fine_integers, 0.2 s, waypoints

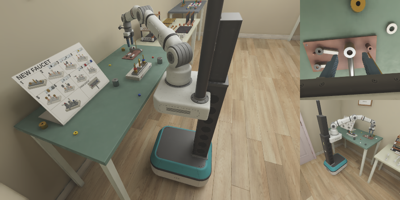R 601 -507 944, 0 -1 -100, -8 -100 1, 54. Base. Camera -61 795 1457, 29 -71 -64, -95 -31 -8
60076,-50711,94397,31274,-1283,28,5423,0,0,0

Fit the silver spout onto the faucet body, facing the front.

60093,-50714,93969,31270,-1283,34,4623,4,0,0
